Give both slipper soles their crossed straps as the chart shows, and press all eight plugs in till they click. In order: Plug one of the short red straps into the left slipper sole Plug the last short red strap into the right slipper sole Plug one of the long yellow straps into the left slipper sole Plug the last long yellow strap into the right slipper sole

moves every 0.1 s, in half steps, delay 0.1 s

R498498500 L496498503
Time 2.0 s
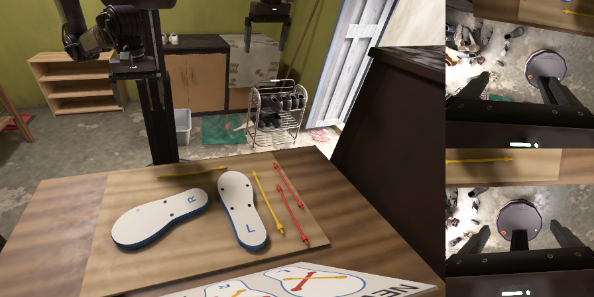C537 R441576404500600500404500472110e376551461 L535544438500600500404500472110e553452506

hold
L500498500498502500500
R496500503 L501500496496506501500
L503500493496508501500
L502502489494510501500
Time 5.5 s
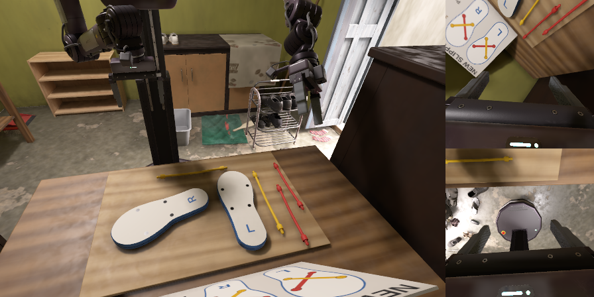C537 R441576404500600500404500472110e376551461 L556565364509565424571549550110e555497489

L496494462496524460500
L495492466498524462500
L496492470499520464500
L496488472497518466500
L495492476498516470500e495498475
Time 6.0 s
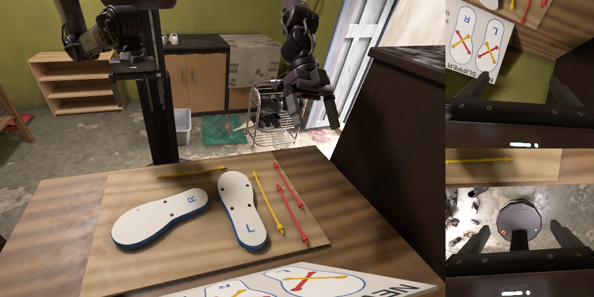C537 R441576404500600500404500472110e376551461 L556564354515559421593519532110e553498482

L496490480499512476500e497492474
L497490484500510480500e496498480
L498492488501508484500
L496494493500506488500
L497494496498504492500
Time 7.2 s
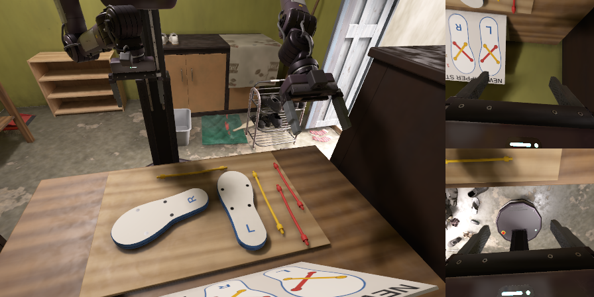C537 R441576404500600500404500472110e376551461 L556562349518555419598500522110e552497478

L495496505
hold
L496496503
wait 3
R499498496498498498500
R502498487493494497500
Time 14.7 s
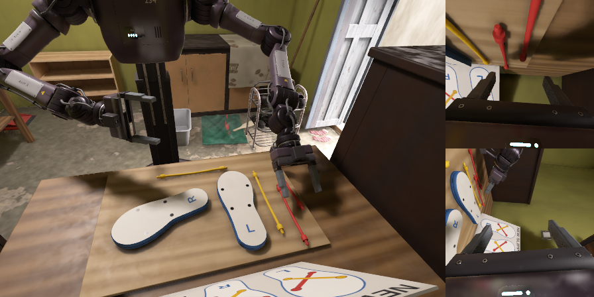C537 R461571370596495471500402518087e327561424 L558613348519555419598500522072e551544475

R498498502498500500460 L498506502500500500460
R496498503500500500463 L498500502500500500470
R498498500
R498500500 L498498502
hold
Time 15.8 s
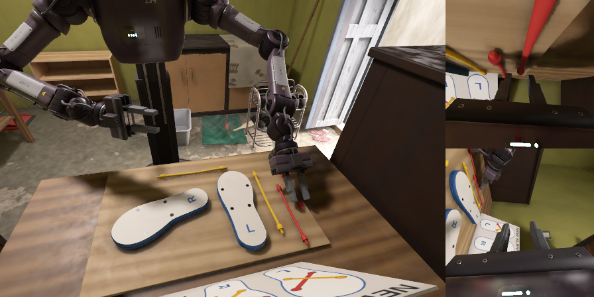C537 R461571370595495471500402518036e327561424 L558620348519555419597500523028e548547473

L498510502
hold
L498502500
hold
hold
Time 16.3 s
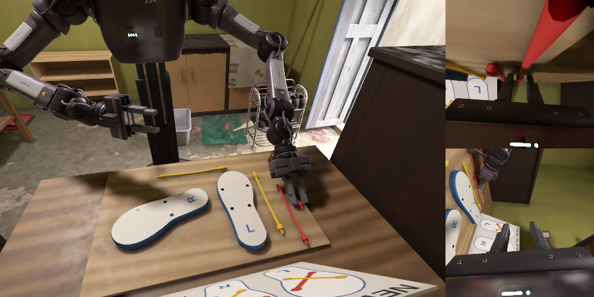C537 R461571370595495471500402518036e327561424 L558622348519554418597500523022e548548473

hold
hold
hold
L498500502502502500478
hold
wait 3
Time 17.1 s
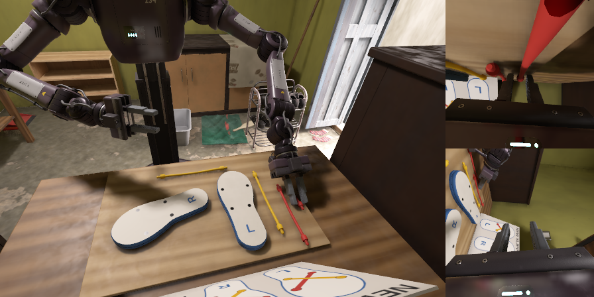C537 R461571370595495471500402518036e327561424 L557622348519555418598500522013e548548473

hold
R500498502498500500500 L500496502
R500500502493498497500 L496478509501498506500
R500500502489496494500 L487456517501496514500
R499500504484496493500 L479450525501492524500
R499500504484496493500 L472458532502490532500
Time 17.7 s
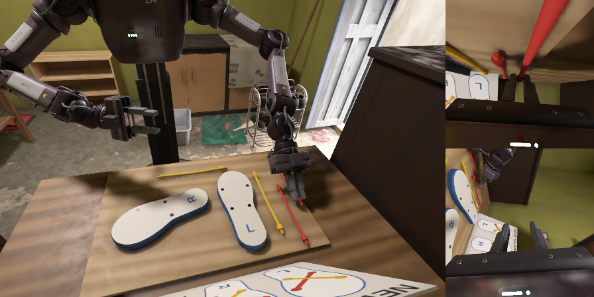C537 R461571370596490473497403524036e328563424 L556616350516557419597507525013e551544477

R500502502487498495500 L470468533505490534500
R502500502489498494500 L471474530507490533500
R502502502491498496500 L471478528507488533500
R502500502491498496500 L471478526507488533500
R500500502491498496500 L469480529509488533500
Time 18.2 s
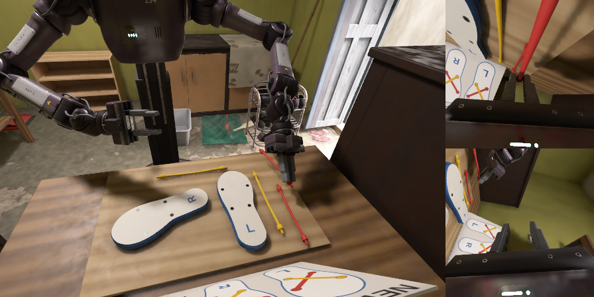C537 R462572370596482477491407536036e330565424 L547608359504564424585538537013e554540485

R500500502491498496500 L467482529508488531500
R502500502491498496500 L463482530508488531500
R502500502491498494500 L461484530511486533500
R502500502491498494500 L461484530513486532500
R502502502491500496500 L459486529512486530500
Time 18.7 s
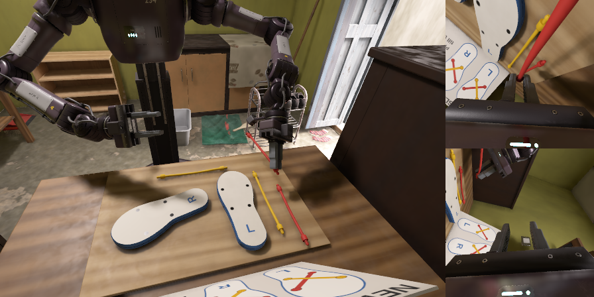C537 R463573370595476481486411543036e333567423 L539604366494570429566556550013e555537489

R503500504491500496500 L457486529512484530500
R503500504491498496500 L455486530514484530500
R502500502491498496500 L455486528514484528500
R504500501491498494500 L454488526514484528500
R504500501491500494500 L454492526516484527500
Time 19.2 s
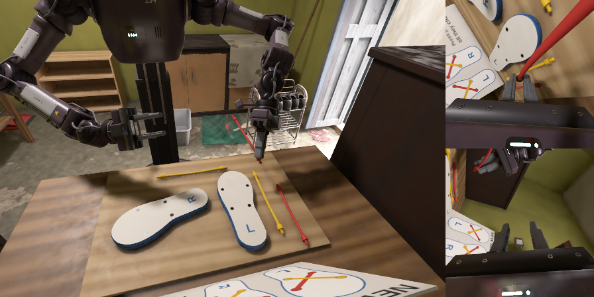C537 R464573371594470484482416551036e336569423 L527601374484575436539564566013e556536491

R504500501491500496500 L452492526518484527500e500496490
R505500503491500496500 L452490524518484527500
R503500504491500496500 L453492522517484525500
R503502504491498496500 L451494520517482525500
R504500501491498494500 L451494518519482525500
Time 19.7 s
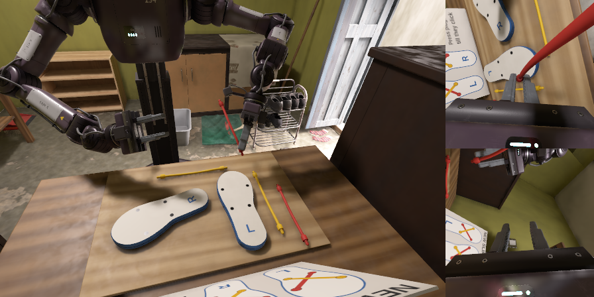C537 R466573371593465488478421558036e340571422 L514599380473579445511559580013e555536489

R504500501491500494500 L453496518521482524500
R504500501491500494500 L451496518521482522500
R505498503491500494500 L450496516521482522500
R505498503491500496500 L454496514521482522500
R507498503491500496500 L453498512522482520500
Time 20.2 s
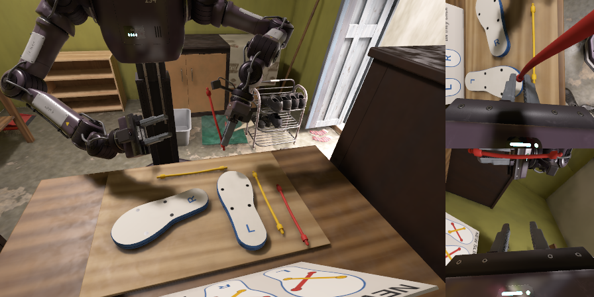C537 R468574371591458492473428564036e344573421 L501598384464582456484541590013e554539483

R506498501491500494500 L453500510524480520500
R504498501491500494500 L457500509524480520500
R505498503491500496500 L459502508524482518500
R505498503493500495500 L458502506524482518500
R506498501493500493500 L458500504526480517500
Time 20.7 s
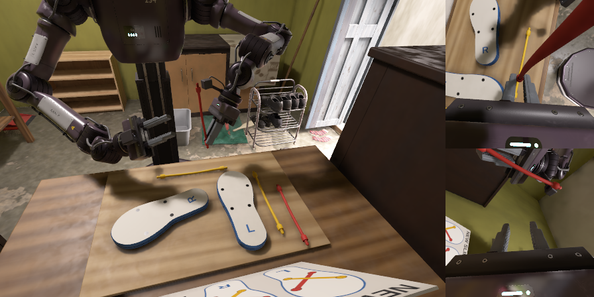C537 R470574371588454495470436570036e348574420 L489599386455583467461515591013e551543475

R506498501491500494500 L462500504526480515500
R504498501491500494500 L466502503525482513500
R505496503491500494500 L470502502525482513500
R505496503491500494500 L472502502525482513500e487496466
R507496503493500493500 L474502501525484511500e489488467
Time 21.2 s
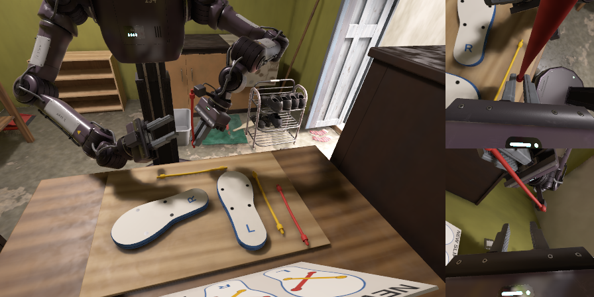C537 R472573371585448500466444575036e354576419 L479599386448583479445486582013e547545467

R507496503493502493500 L476502501522486510500e487494468
R506494501493502495500 L478502500520486506500e489494474
R506494501493500495500 L482502500515490505500e491488477
R507494503495500497500 L488500500509494504500e494490483
R507494503498500498500 L492500502506496501500
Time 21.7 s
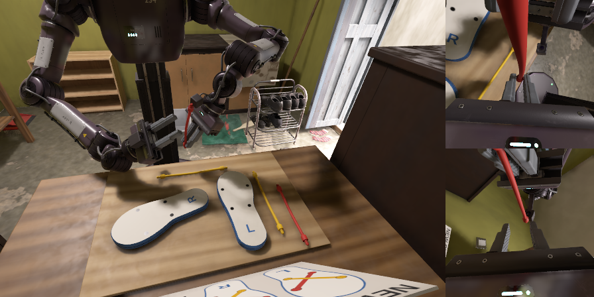C537 R474572371583444503464451579036e358577418 L474600386444582488437467570013e545543461

R502494502498500498500
L498498500500498500500
hold
hold
hold
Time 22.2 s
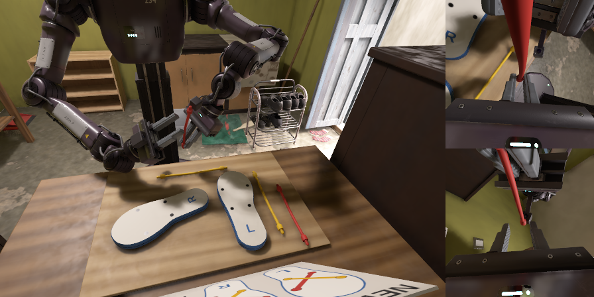C537 R475572371582443503463452580036e359577418 L473600385444582488436466569013e545543460

hold
L498500502
L500500502
hold
hold
hold
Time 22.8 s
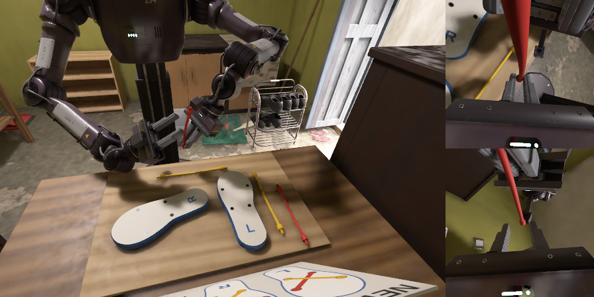C537 R475572371582443503463452580036e359577418 L473601385444582488436466569013e545543460

R511484506497502495500
R524470507496504491494
R530470506498502492500
R527476503499502496490
R519482502
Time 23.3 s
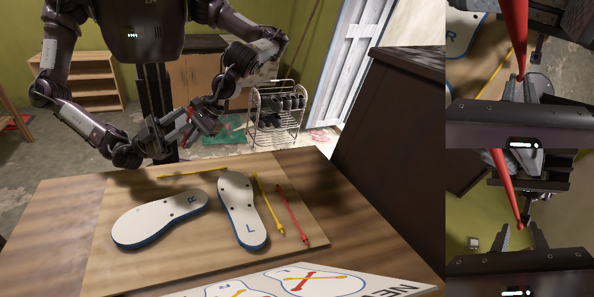C537 R482566372579439503463455581033e364578418 L474601385444582488436466569013e545543460

R511488502
R502492502
R498496502
hold
R498498502500500500474
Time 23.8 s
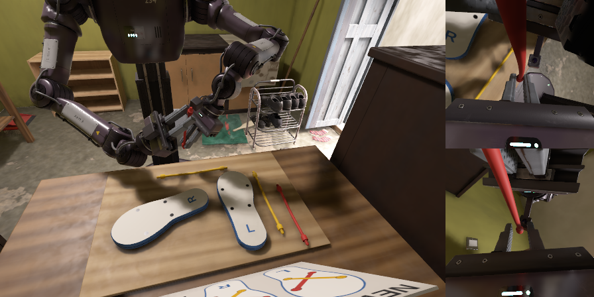C537 R483565372579439503463455581026e365577417 L473601385444582488436466569013e545543460

hold
hold
hold
R498500500500498502500
R505506495509494506500 L502502500
R514510489521492512500 L506504499498502498500
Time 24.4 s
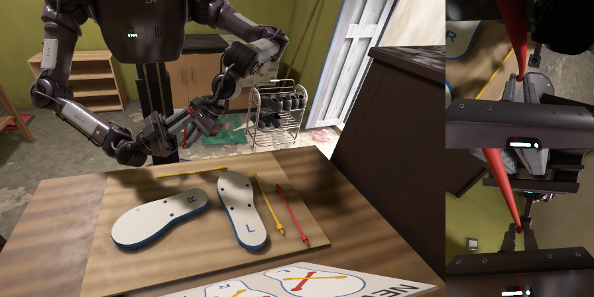C537 R483565371580440503462454580012e365577417 L474601385444582488436466569013e545543460

R516512487528492515500 L508504498496502499500
R516512487528490515500 L508502498496502499500
R516514487529490514500 L505502497496502499500
R515514483530492516500 L507502494495502497500
R515514483532492516500 L509502494495502497500
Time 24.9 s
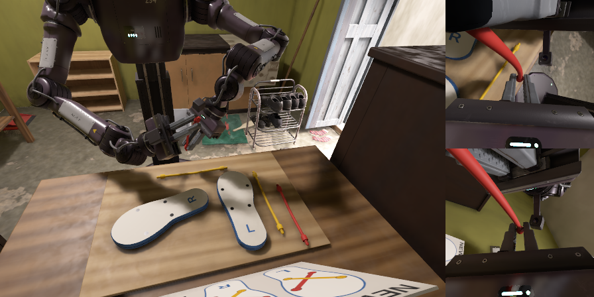C537 R488569367588452496464430561012e364576415 L476602384444582486437469571013e545543461

R517512482531492514500 L509500494496502499500
R517512482531494514500 L511500494496502499500
R515512483529494514500 L511500494496502499500
R513514483531494514500 L511500494495502497500
R514516481533496514500 L513500493495502497500
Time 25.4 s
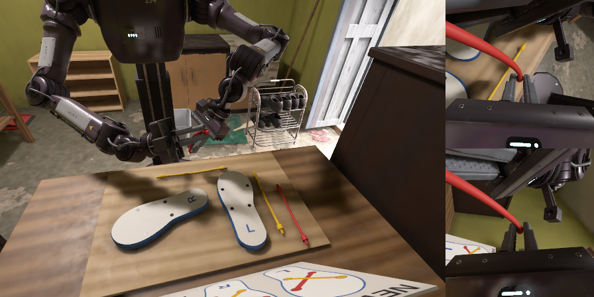C537 R493573362594467490472410535012e365574414 L479603382445582484438473573013e545542461

R514514481533498514500 L515500493496502499500
R514514481533498514500 L515500493496502499500
R515514483531498512500 L515500493495502497500
R513514483531498510500 L517500492
R512514481533500512500 L519498492496500499500
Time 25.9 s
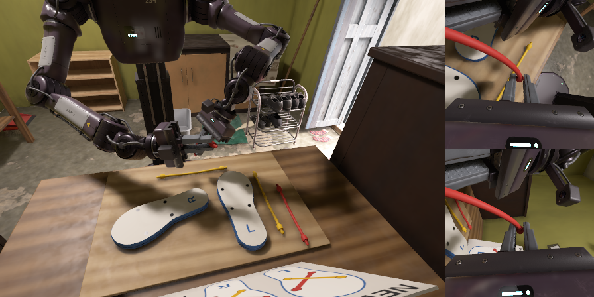C537 R498578356597483485483401504012e368573412 L484603379447583482439477576013e546541462

R515516483533502512500 L519498492495502497500
R513516485533502512500 L519498492495502497500
R511516483533502512500 L518498490495502497500
R511516483533504512500 L520498490496502499500
R511514485533504510500 L521498492496502499500
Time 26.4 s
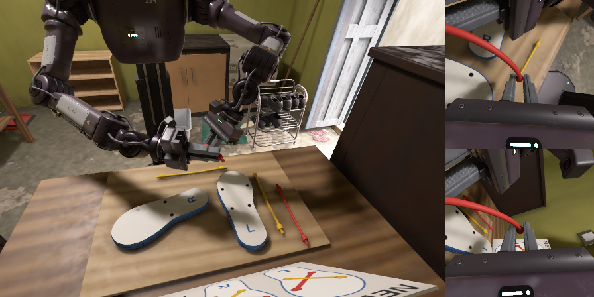C537 R502583351598500480494404472012e372572410 L490603376448583480440481578013e546540462

R511516485533504510500 L523500491495502497500
R512516487533506512500 L523498491495502497500
R510516488533508512500 L525498491495502497500
R510516488533508510500 L525498491
R508518490533508510500 L525500491496502499500
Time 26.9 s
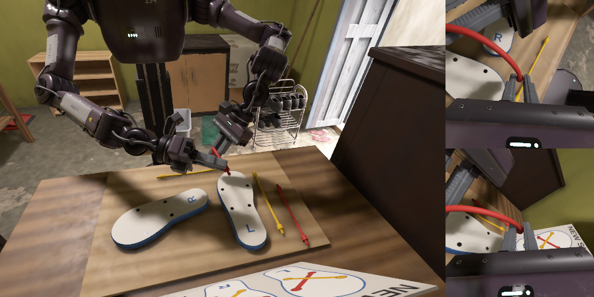C537 R506588347596517477501417444012e379570408 L497603374449583478441485579013e547539462

R509516492533508510500 L523500491495502497500
R509516492533510510500 L525500491495502497500
R509516496533512510500 L524500489495502497500
R507516496531512510500 L525500491
R505516495529512510500 L523500491496502499500
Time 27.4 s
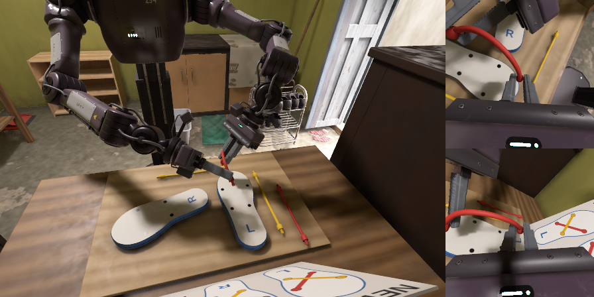C537 R509594344590535476501441419012e386568407 L506604370451583475442490581013e547538461

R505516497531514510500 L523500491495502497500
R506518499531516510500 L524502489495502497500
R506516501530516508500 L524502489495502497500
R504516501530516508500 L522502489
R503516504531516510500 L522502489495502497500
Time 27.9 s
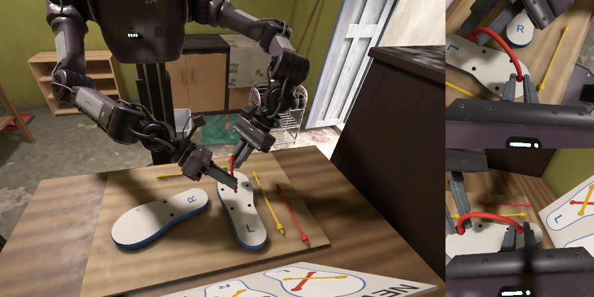C537 R511599343584549475493465407012e394565407 L512605367452583473444494582013e546537460

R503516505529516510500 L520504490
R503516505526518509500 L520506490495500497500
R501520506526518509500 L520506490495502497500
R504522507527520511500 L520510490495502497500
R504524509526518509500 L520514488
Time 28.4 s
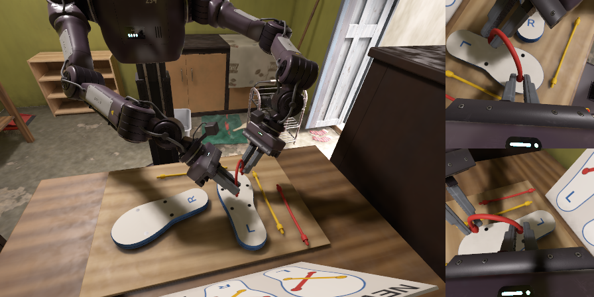C537 R513605344574563477479489403012e402561408 L519607364453584471445498584012e545537457

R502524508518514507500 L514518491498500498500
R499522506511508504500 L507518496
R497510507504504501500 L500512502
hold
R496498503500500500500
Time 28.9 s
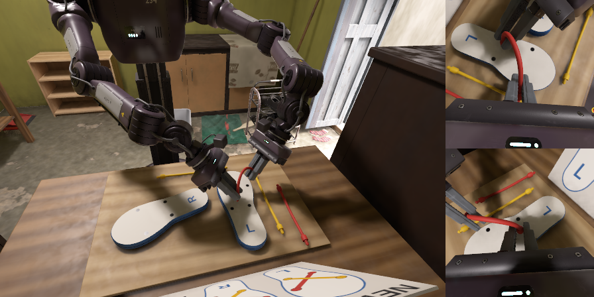C537 R514610345569569478470500405012e406560409 L522611362454584470445500584006e544538456

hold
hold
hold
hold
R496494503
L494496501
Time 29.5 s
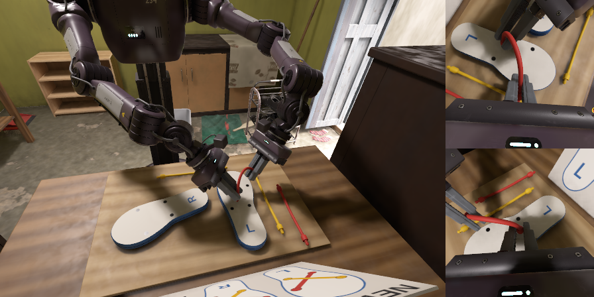C537 R514610345569569478470500405012e406560409 L522611362454584470445500584006e544538456

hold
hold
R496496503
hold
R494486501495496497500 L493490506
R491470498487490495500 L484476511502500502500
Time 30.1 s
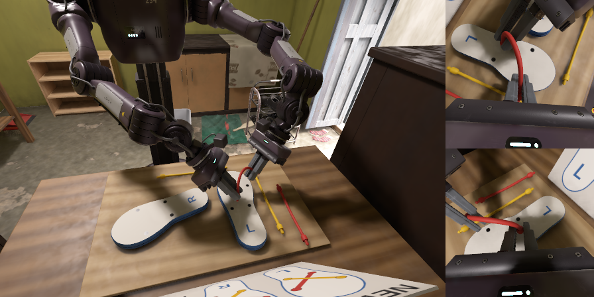C537 R514609344569569478471499404012e406560409 L521610362454584470445500584006e544537456

R489464498480484492500 L477472515
R489468498476480491500 L473478516502498502500
R489474498473480489500 L473486516505498503500
R491474498471480490500 L475488515
R491476498469480490500 L473492516502498502500
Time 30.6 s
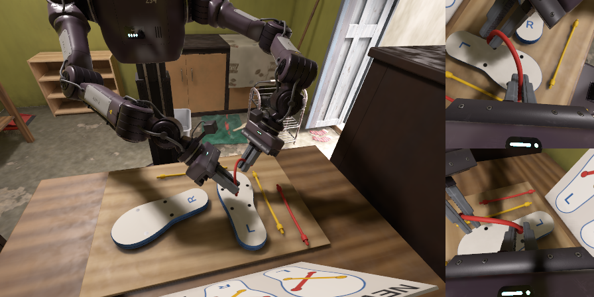C537 R512601343579557476487477403012e397564407 L515605365452584472444496583006e546537459

R490478500469482490500 L473494516505498503500
R491480504471484490500 L473492516505498503500
R490478502471484490500 L473492516
R489478504471486490500 L473496516502500502500
R487478505469486490500 L470496514505498503500
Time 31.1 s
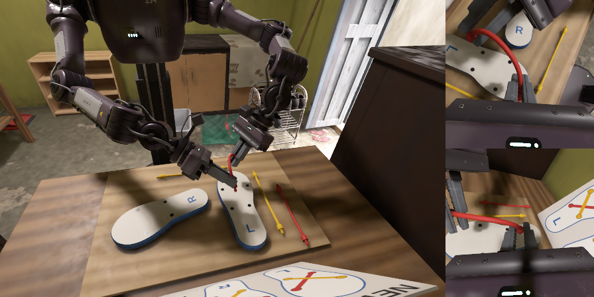C537 R510596344587542476499451413012e389567407 L508604369451583474443492582006e547538461

R487478505467486488500 L470496514505498503500e497500496
R487478507469488488500 L468496515504500501500e497498496
R486478509469488490500 L470496514504498501500e497500496
R486478511467488490500 L470496514
R486478511467490488500 L470498514502500502500
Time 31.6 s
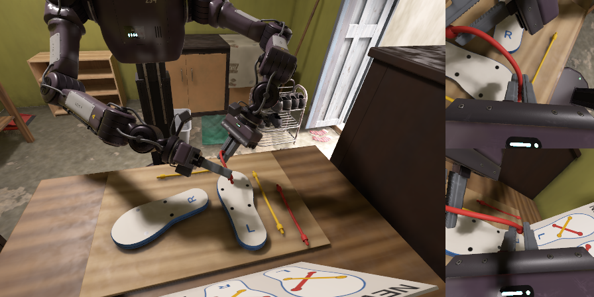C537 R507590346594523477502424435012e381569408 L500603372450583477441487580006e547538462

R486478513467492488500 L470498514505498503500
R486478513467492490500 L470498514505498503500
R484478513467492488500 L470498514
R485478515467494488500 L470498514504498501500
R485478515467494490500 L472498514
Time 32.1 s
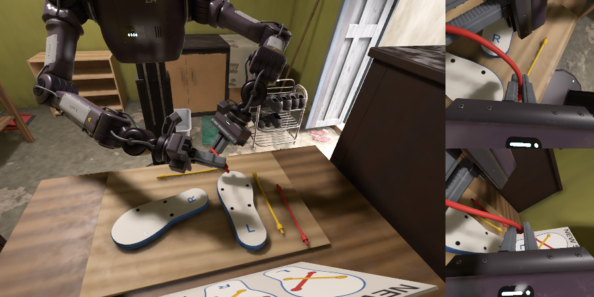C537 R503585349597508479498409459012e374571410 L493603375449583479440483578006e547540462

R485480515467496490500 L472498514502500502500
R483480518467496488500 L475500515505500503500
R484478520467496486500 L475500515504498501500
R484478520467498486500 L474500513504498501500
R484480520467500488500 L476500513504498501500
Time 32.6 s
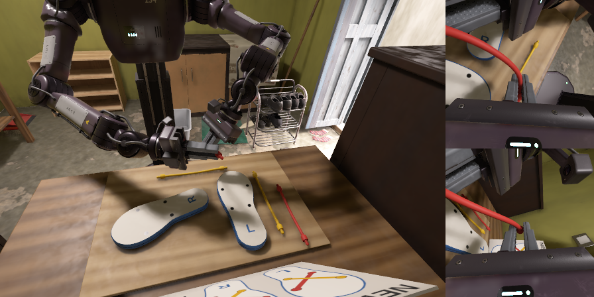C537 R499580354598491483489401490012e369573412 L486603378447583481439479576006e546541462

R482480520465500489500 L476500513504500501500
R482478520465500487500 L478498513504500501500
R484478522467502486500 L478498515504498501500
R484480522467502486500 L480500514502498502500
R482480522467504486500 L482500512502498502500
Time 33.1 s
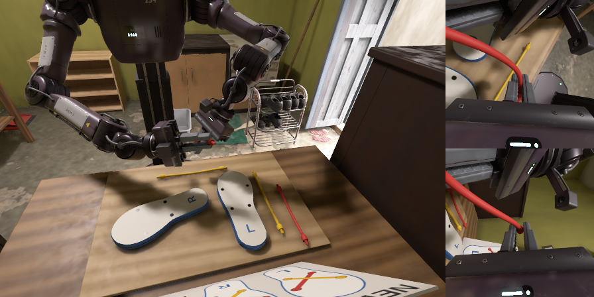C537 R494575360595473488476406526012e365574413 L480603381446582483438475574006e546542462

R484480520471504488500 L486498509504498501500
R487484515477502488500 L487498509504500501500
R492490510486502493500 L491500506502500500538
R497494505495502497500 L495500503500500500500
hold
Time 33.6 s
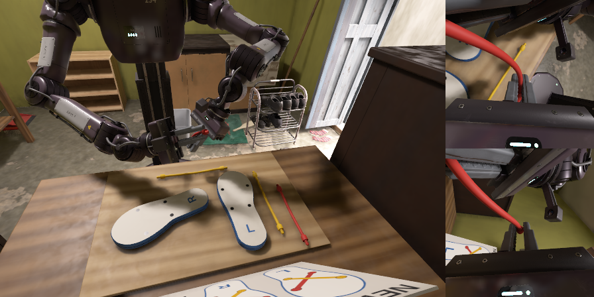C537 R492573363593465491471413540012e364575415 L478602382445582484437472573006e545543461

hold
hold
hold
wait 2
L498500502
hold
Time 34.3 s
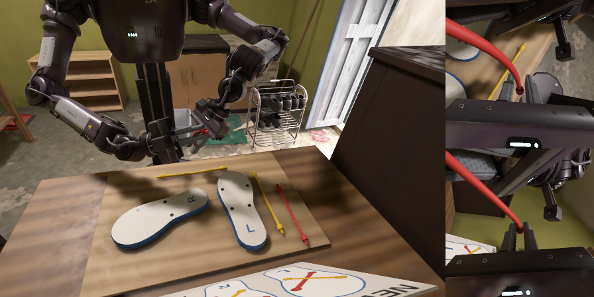C537 R492572363593464490471413540012e364575415 L478603383445582484438472573034e545543462

hold
hold
hold
hold
hold
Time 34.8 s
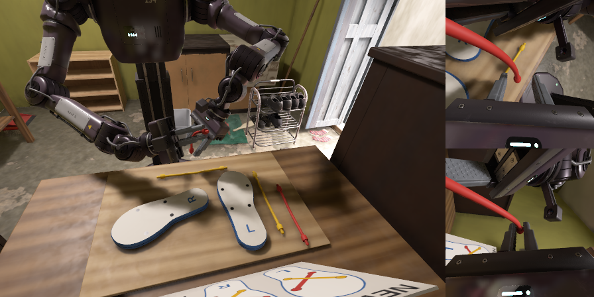C537 R492572363593465490471413539012e364575415 L478603383445582484438472573044e545543462

hold
R500500502
hold
hold
hold
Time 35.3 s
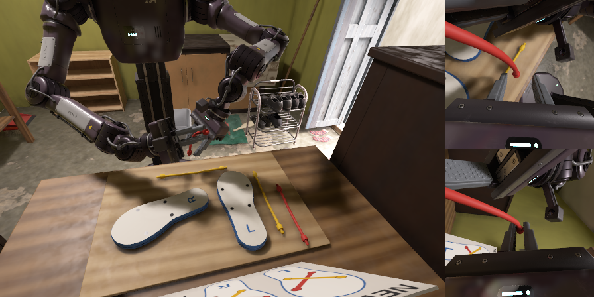C537 R492573363593465490471413539012e365575415 L478603383445582484438472573044e545543462

hold
L494500491496496511488
L490500480494494520482
L492500483497496513500
L494498491499498504500
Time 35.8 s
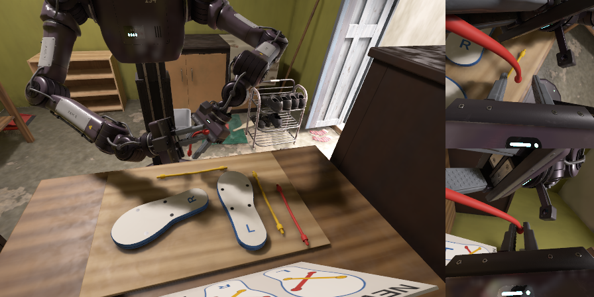C537 R492573363593465490471413539012e365575415 L477603379439577481438469572044e545545463

R496498501 L495500497
hold
hold
L498498502500500500474
hold
